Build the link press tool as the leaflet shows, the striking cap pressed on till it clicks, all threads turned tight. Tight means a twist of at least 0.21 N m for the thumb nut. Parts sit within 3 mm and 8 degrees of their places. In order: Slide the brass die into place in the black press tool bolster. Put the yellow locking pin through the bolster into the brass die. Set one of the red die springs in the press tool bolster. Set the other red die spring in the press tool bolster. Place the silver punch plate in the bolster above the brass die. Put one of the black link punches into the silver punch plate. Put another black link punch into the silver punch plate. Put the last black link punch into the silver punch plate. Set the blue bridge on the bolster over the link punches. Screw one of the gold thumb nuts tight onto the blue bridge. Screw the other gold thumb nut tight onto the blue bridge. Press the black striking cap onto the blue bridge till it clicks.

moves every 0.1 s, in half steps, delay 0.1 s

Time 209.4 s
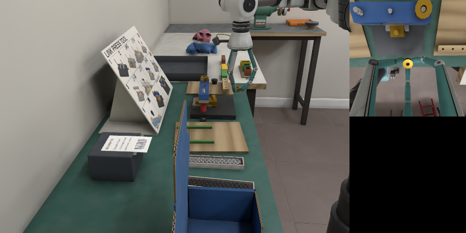C525 R552599519500600500549500587024t500482698i515510699m484509699e624528567

R436458455500412500500e414500495
R433456455500412500500
R435456457502412501500t500517495i478485490m524487490
R435456457500414500500
R435458457499414502500
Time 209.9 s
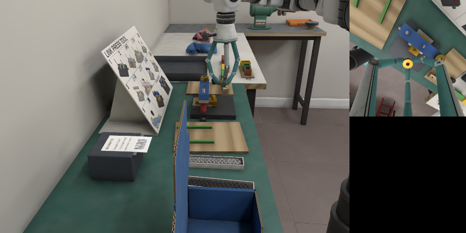C525 R537590510500600501487500599024t500482698i516510699m484509699e603528565

R437458458499416502500
R441462459500418500500
R451476466502432501500
R463494473502448501500
R479514484500470500500e482500494
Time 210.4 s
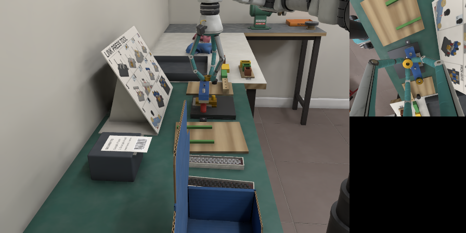C525 R525584502500600500435500576024t500482698i516509699m484509699e588527560

R492526491499484502500
R498522496
R501512498
R502504497
hold
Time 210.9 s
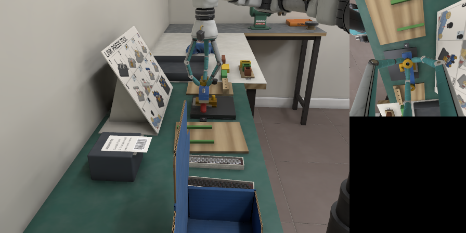C525 R522588501500600500427500569024t500482698i516509699m484509699e588528560

hold
hold
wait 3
R502502497
R502508497498502499500
R502514497
